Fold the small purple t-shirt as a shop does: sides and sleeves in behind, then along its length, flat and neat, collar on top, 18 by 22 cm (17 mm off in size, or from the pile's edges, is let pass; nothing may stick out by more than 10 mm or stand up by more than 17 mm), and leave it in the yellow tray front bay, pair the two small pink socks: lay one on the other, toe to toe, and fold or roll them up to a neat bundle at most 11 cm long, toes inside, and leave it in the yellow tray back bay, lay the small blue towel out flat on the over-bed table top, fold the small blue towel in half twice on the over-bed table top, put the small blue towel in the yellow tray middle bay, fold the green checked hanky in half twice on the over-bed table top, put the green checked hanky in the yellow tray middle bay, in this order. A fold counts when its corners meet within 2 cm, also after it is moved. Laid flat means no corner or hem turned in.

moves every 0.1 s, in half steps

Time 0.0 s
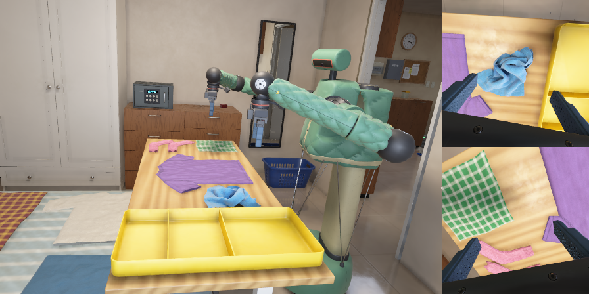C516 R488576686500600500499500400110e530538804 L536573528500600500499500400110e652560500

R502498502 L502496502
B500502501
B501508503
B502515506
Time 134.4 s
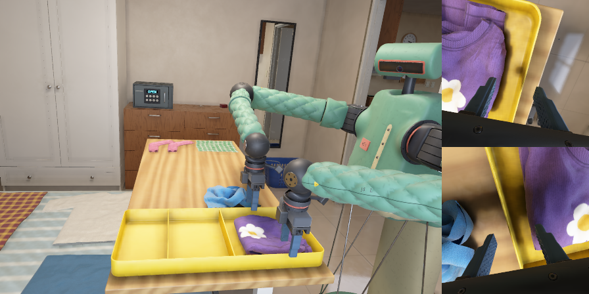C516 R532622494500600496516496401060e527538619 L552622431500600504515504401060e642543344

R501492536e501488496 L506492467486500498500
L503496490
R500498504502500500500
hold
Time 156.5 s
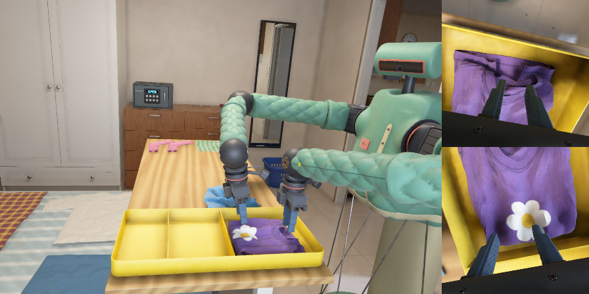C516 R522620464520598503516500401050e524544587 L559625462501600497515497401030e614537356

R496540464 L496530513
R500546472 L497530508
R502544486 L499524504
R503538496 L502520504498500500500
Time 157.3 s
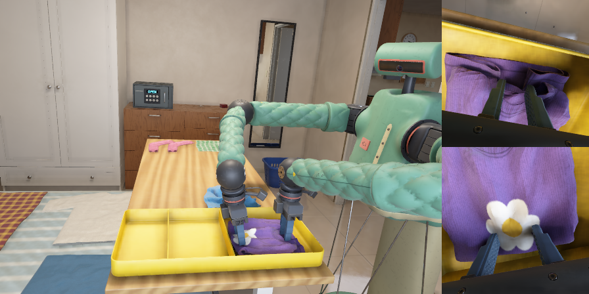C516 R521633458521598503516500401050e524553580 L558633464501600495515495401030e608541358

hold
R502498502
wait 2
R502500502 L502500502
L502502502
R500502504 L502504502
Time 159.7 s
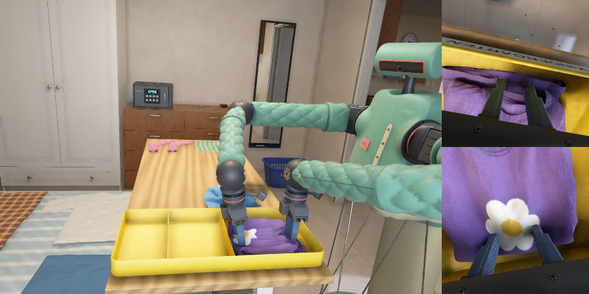C516 R521634458521598503516499401050e524554580 L563635464501600495515495401030e609541358

L510498503
L506498503
L504498503
hold
hold
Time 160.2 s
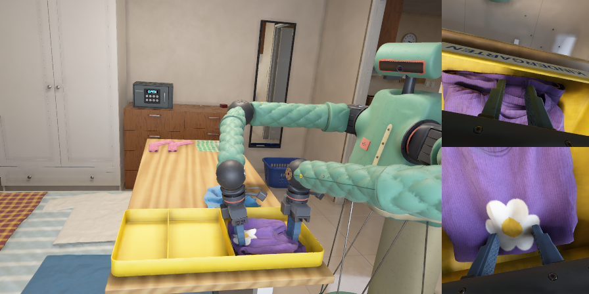C516 R521634458521598503516499401050e524554580 L564635465501600495515495401030e610542357

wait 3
L502492502502500500500
L502486502
L502474500504500501500
L502464498506500501500
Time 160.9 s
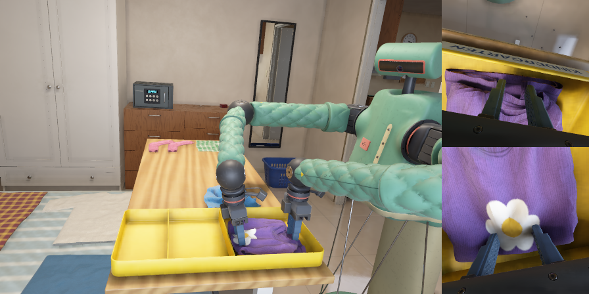C516 R521634458521598503516499401050e524554580 L564632465501600497515497401030e612541356

L501452492
L500444486502500500500e529478488
L499444476
L498450468
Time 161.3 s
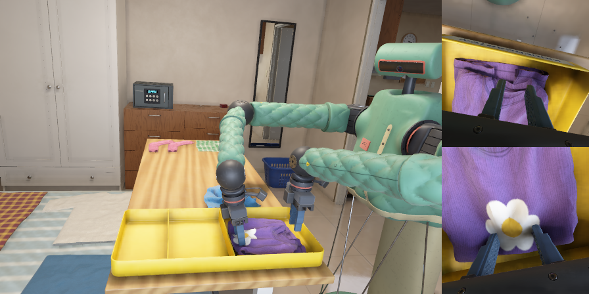C516 R521633458521598503516499401050e524554580 L564621461501600499515499401030e619537353

L496460468
L497472474
L498482482
L499488490
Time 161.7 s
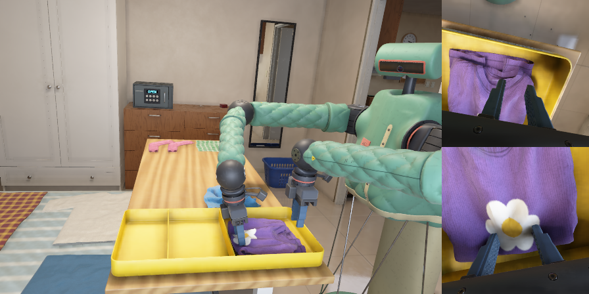C516 R521633458521598503516499401050e524554580 L563615455501600500515500401030e627536350

L500492496
hold
L502498502
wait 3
R502492502500500500490
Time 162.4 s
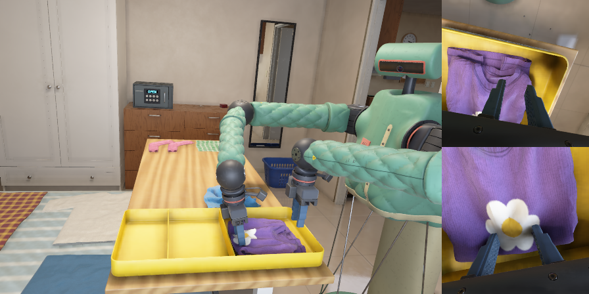C516 R521633458521598503516499401050e524554580 L563615454501600499515499401030e627536350

R502482502500500500490e501494490
R502462504500500502490
R503444508498502502490
R510444531486502504460
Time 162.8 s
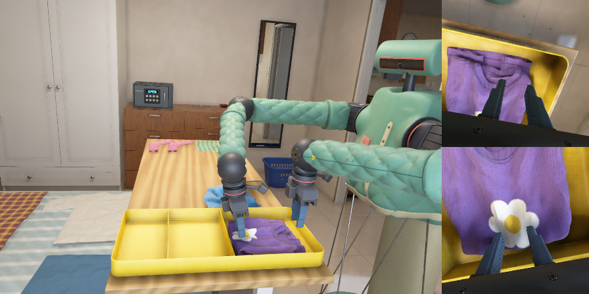C516 R521627459520598502515499401030e524549582 L563615454501600499515499401030e627535350

R517448556474504505500
R521462568468506506500
R527476567465506506500
R532488559465504508500e512526615
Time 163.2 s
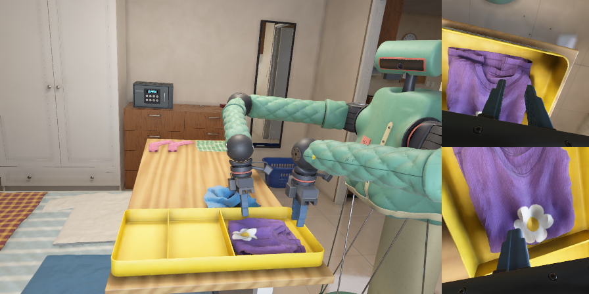C516 R525619471515597480512478403000e524549608 L563614454501600499515499401030e627535350

R534498550467502508500e515532603
R540504543467502506500e518544596
R543504541466502504500
R552510542464500502500
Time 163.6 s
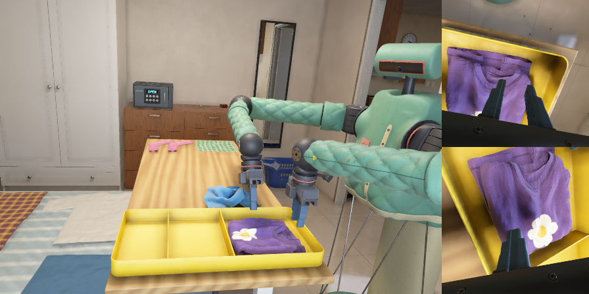C516 R534620481509589456513455412000e529556631 L563615454501600500515500401030e628536349

R553508540464500501500
R550512532471500498500
R545512523477500495500
R534510512485500496500
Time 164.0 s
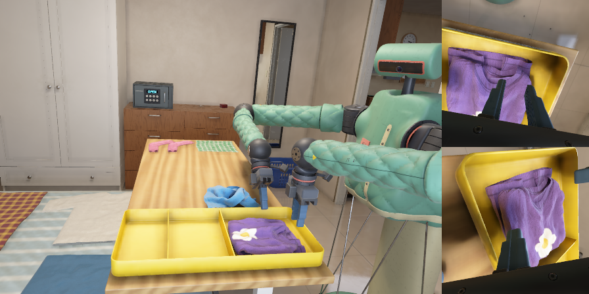C516 R544622488509577437512436424000e535567647 L563614454501600499515499401030e628536349

R521506507492500497500
R511502505
R504500503498500500500
hold
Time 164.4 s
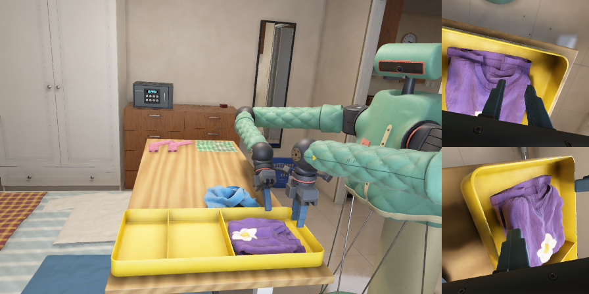C516 R547623488510574434511433426000e537570650 L562615454501600500515499401030e628537349

hold
R500496504e500498496 L501498506500500500503
R501496506e500496500 L497500510
R501494508 L494504517
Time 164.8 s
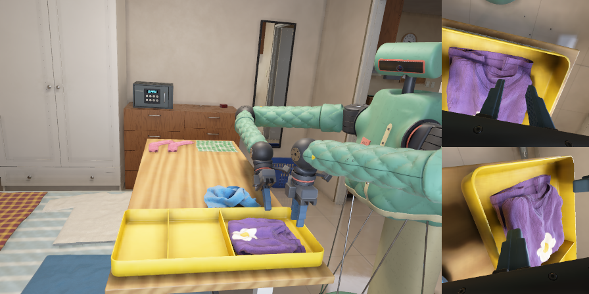C516 R547623489510574434511433427000e537569650 L562615455501600500515500401033e627536350

R501494512 L493508525502500502500
R500490514 L488512534
R500490516 L485518538504500501500
R498490518 L485522538e451502524
